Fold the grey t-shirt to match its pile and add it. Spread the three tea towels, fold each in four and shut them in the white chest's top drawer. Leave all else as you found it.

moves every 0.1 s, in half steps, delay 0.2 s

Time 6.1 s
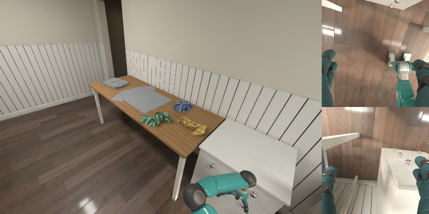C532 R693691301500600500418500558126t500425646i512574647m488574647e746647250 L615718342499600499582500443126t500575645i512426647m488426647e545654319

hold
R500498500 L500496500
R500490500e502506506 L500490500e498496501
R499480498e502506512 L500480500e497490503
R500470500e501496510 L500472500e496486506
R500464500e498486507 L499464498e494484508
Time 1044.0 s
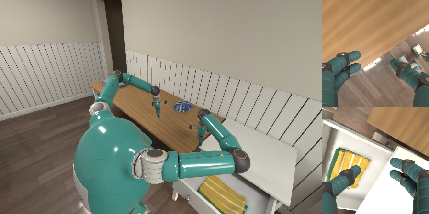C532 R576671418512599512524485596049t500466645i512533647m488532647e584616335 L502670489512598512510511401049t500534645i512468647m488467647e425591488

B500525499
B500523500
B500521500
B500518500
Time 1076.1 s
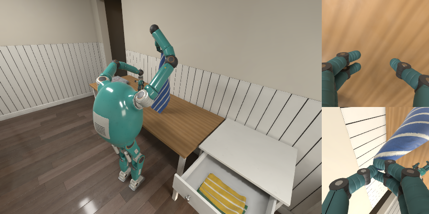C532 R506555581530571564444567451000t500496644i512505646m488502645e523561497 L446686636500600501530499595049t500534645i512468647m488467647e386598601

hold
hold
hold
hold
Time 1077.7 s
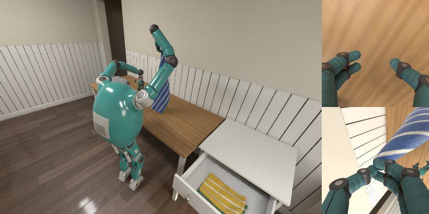C532 R506555581530571564444567451000t500496644i512505646m488502645e523561497 L446686636500600501530499595049t500534645i512468647m488467647e386598601

hold
hold
hold
hold
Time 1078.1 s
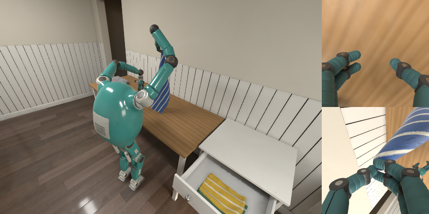C532 R506555581530571564444567451000t500496644i512505646m488502645e523561497 L446686636500600501530499595049t500534645i512468647m488467647e386598601

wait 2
B499501499
B498505496
B495512491
B493519486
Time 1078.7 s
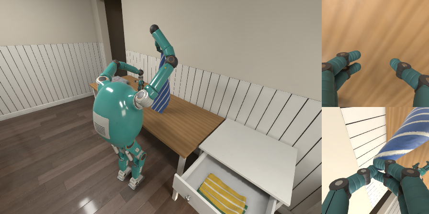C532 R506555580530571564444567452000t500496644i512505646m488502645e523561496 L446686636500600501531499595049t500534645i512468647m488467647e386598602

B490525482
B488529478
B487532476
Rt500505498i500495498m500497499 B487534474
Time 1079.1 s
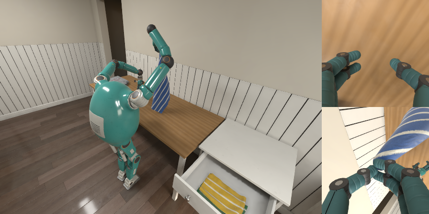C532 R500555579533571563442567454000t500496644i512505646m488502645e516561494 L444686637500600501535499594049t500534645i512468647m488467647e383598604

R500500500t500502499i500497499m500499499 B487535474
B487534474
Rt500502499m500498499 B487531476
B488528479
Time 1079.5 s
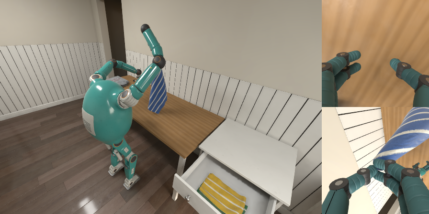C532 R490555576538571559438567459000t500495644i512505646m488503645e497561490 L439686639500600501543499590049t500534645i512468647m488467647e375598613

B490524482
B493518486
B496512491
B498506496
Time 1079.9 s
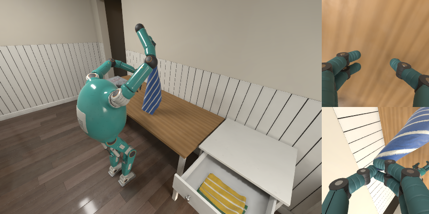C532 R484555574541571557436567463000t500495644i512505646m488503645e488561488 L436686640501600501547499588049t500534645i512468647m488467647e371598616

hold
hold
hold
hold
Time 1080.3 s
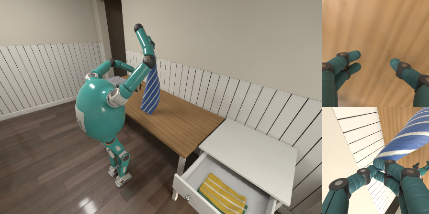C532 R483555574542571557436567463000t500495644i512505646m488503645e484561488 L436686640500600501548499588049t500534645i512468647m488467647e370598618

hold
hold
hold
hold
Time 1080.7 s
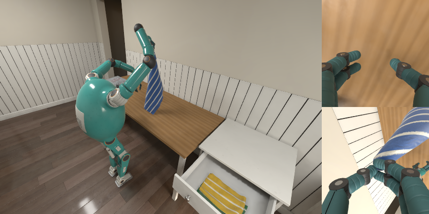C532 R483555574542571557436567463000t500495644i512505646m488503645e484561488 L436686640500600501548499588049t500534645i512468647m488467647e370598618

hold
hold
hold
hold
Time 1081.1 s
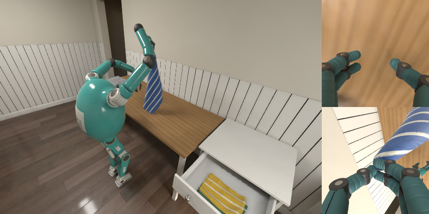C532 R483555574542571557436567463000t500495644i512505646m488503645e484561488 L436686640500600501548499588049t500534645i512468647m488467647e370598618

hold
hold
hold
hold
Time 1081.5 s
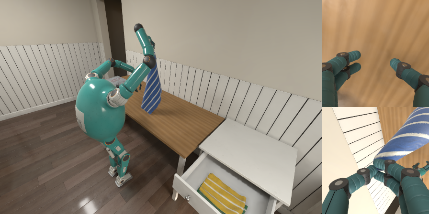C532 R483555574542571557436567463000t500495644i512505646m488503645e484561488 L436686640500600501548499588049t500534645i512468647m488467647e370598618

hold
hold
hold
hold
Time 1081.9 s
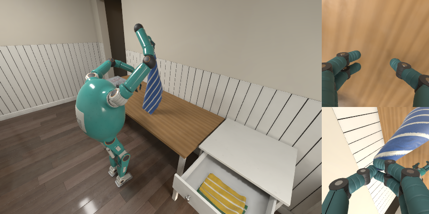C532 R483555574542571557436567463000t500495644i512505646m488503645e484561488 L436686640500600501548499588049t500534645i512468647m488467647e370598618

hold
hold
E499497
E491482
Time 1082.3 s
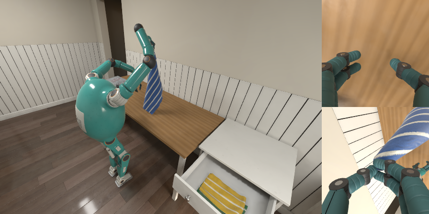C532 R483555574542571557436567463000t500495644i512505646m488503645e484561488 L436686640500600501548499588049t500534645i512468647m488467647e370598618

E480458
E470437
E470435
E479454
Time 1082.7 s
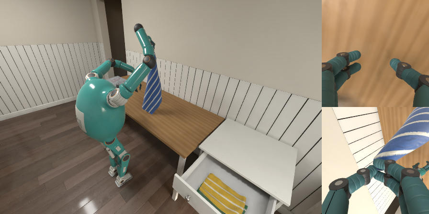C532 R483555574542571557436567463000t500495644i512505646m488503645e484561488 L436686640500600501548499588049t500534645i512468647m488467647e370598618

hold
hold
hold
hold
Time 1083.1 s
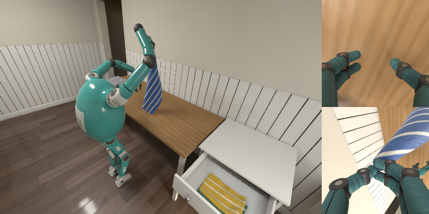C532 R483555574542571557436567463000t500495644i512505646m488503645e484561488 L436686640500600501548499588049t500534645i512468647m488467647e370598618

hold
hold
hold
hold
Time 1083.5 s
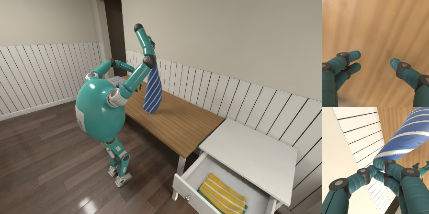C532 R483555574542571557436567463000t500495644i512505646m488503645e484561488 L436686640500600501548499588049t500534645i512468647m488467647e370598618

hold
hold
hold
hold
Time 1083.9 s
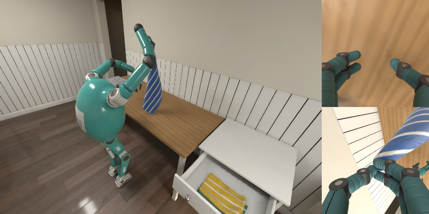C532 R483555574542571557436567463000t500495644i512505646m488503645e484561488 L436686640500600501548499588049t500534645i512468647m488467647e370598618

hold
hold
hold
hold
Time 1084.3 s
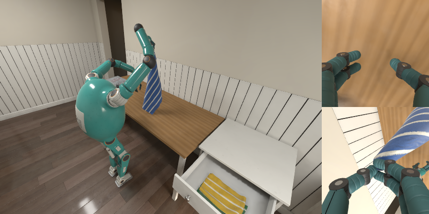C532 R483555574542571557436567463000t500495644i512505646m488503645e484561488 L436686640500600501548499588049t500534645i512468647m488467647e370598618

hold
hold
hold
hold
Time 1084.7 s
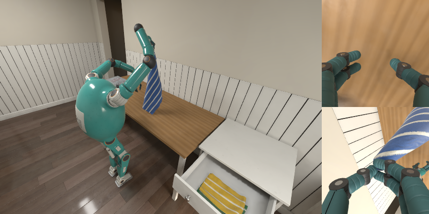C532 R483555574542571557436567463000t500495644i512505646m488503645e484561488 L436686640500600501548499588049t500534645i512468647m488467647e370598618

hold
hold
hold
hold
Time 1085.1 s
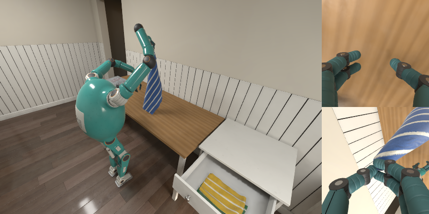C532 R483555574542571557436567463000t500495644i512505646m488503645e484561488 L436686640500600501548499588049t500534645i512468647m488467647e370598618

hold
hold
hold
hold
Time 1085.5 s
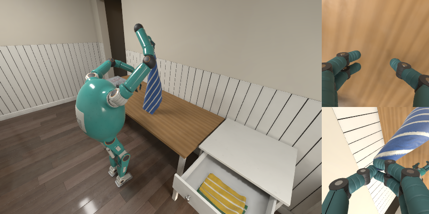C532 R483555574542571557436567463000t500495644i512505646m488503645e484561488 L436686640500600501548499588049t500534645i512468647m488467647e370598618

hold
hold
hold
hold
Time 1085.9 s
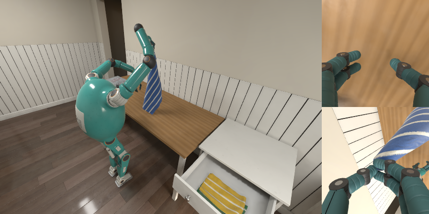C532 R483555574542571557436567463000t500495644i512505646m488503645e484561488 L436686640500600501548499588049t500534645i512468647m488467647e370598618

hold
R505508494499500502500
R511516489498500503500
R518524484495500503500
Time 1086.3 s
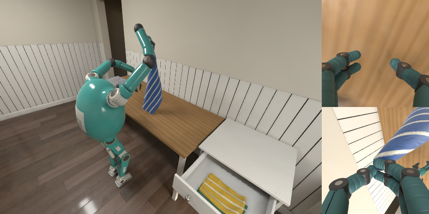C532 R484556574541571557435567463000t500495644i512505646m488503645e485561488 L436686640500600501548499588049t500534645i512468647m488467647e370598618

R522530479493500505500
R526534477493500505500
R527536475493500505500
R525538474492500507500
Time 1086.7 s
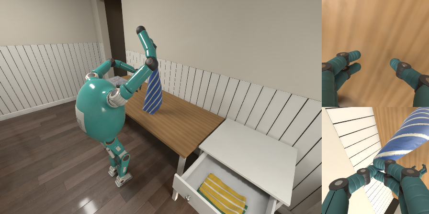C532 R488562570539575554433563461000t500495644i512505646m488503645e490565484 L436686640500600501548499588049t500534645i512468647m488467647e370598618

R527538473494500508500
R528538474497500508500
R527538475497500508500
R525538474494498508500
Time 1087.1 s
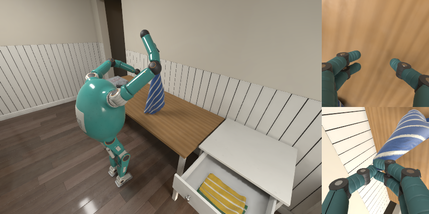C532 R494570564535579551430558458000t500495644i512505646m488503645e496570479 L436686640500600501548499588049t500534645i512468647m488467647e370598618

R525538474494498508500
R527538473494498508500
R527538473495498509500e518520464
R525538474495500509500
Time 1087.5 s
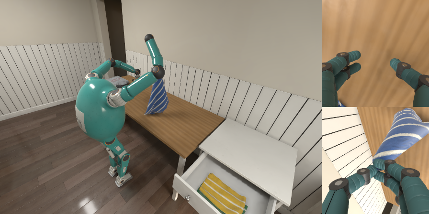C532 R499578559531582548428553456000t500495644i512505646m488503645e500574474 L436686640500600501548499588049t500534645i512468647m488467647e370598618

R525536474495500506500
R525538474495498506500
R525538474495498509500
R527538473495498509500
